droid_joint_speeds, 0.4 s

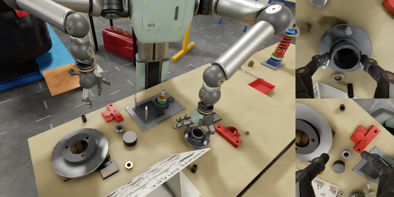R joints 126 70 -130 133 -78 5 -6, 372 -341 191, -1 0 -100, -91 41 1, 63, tips 0 -41 145, 23 103 129, 0 40 146, -23 103 129. L joints 96 19 -122 94 -61 3 40, 520 108 60, 0 1 -100, 55 83 1, 56, tips 0 39 145, 23 -102 129, 0 -35 147, -23 -102 129. Torso joints 798. Base. Camera 968 -192 707, -73 11 -67, 14 99 1

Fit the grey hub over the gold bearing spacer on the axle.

[0.00, 0.00, 0.00, 0.00, 0.00, 0.00, 0.00, 0.50, 0.000, 0.000, 0.000, 0.000, 0.000, 0.000, 0.000, 0.000, 0.000, 0.000, 0.000, 0.000, 0.00, 0.00, 0.00, 0.00, 0.00, 0.00, 0.00, 0.72, 0.000, -0.067, -0.021, 0.000, 0.017, 0.012, 0.000, 0.100, -0.041, 0.000, 0.017, 0.012, 0.000, 0.000, 0.000, 0.000]
